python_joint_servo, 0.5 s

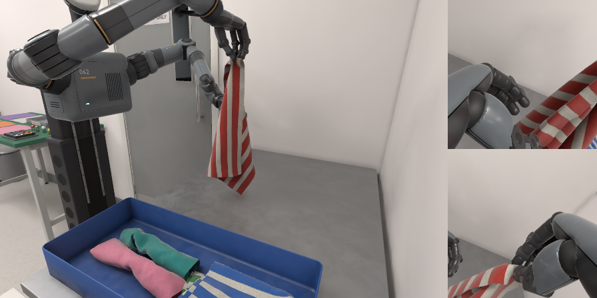R joints 88 36 -44 75 101 -64 -16, 649 82 1286, 10 32 -94, 28 90 34, 0, tips 17 43 121, 24 56 124, 6 56 123, -13 51 121. L joints 101 96 -117 126 155 14 19, 579 196 1071, 31 -85 -42, -94 -34 -1, 38, tips 17 -20 124, 26 -74 125, 6 -74 124, -15 -74 121. Torso joints 688. Base. Camera 1004 -626 1260, -46 83 -32, 88 48 0
right.servo_j([1.536, 0.629, -0.765, 1.306, 1.765, -1.124, -0.287])
right.gripper.move(0.000)
right.move_thumb(0.017, 0.043, 0.121)
right.move_index(0.024, 0.056, 0.124)
right.move_middle(0.006, 0.056, 0.123)
right.move_ring(-0.013, 0.051, 0.121)
left.servo_j([1.756, 1.670, -2.046, 2.201, 2.697, 0.250, 0.336])
left.gripper.move(0.038)
left.move_thumb(0.017, -0.020, 0.124)
left.move_index(0.026, -0.074, 0.125)
left.move_middle(0.006, -0.074, 0.124)
left.move_ring(-0.015, -0.074, 0.121)
torso.move(0.688)
base.move(0.000, 0.000, 0.000)

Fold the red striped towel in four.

right.servo_j([1.534, 0.630, -0.765, 1.309, 1.764, -1.123, -0.286])
right.move_thumb(0.019, 0.059, 0.114)
right.move_index(0.023, 0.043, 0.119)
right.move_middle(0.006, 0.051, 0.121)
left.servo_j([1.807, 1.506, -2.100, 2.211, 2.847, 0.471, 0.303])
left.gripper.move(0.040)
left.move_thumb(0.017, -0.019, 0.124)
left.move_middle(0.006, -0.075, 0.124)
left.move_ring(-0.015, -0.076, 0.121)
torso.move(0.689)
